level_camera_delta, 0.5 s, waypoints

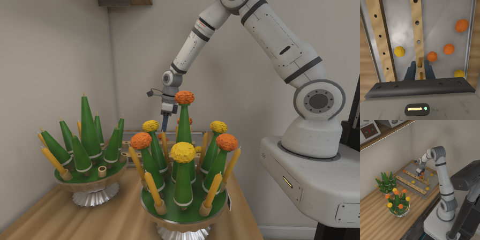R -72 256 805, -18 98 1, 0 -1 100, 22. Base. Camera 1156, 0 26 96, 100 0 0

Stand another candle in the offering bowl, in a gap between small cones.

R500511500500500500499
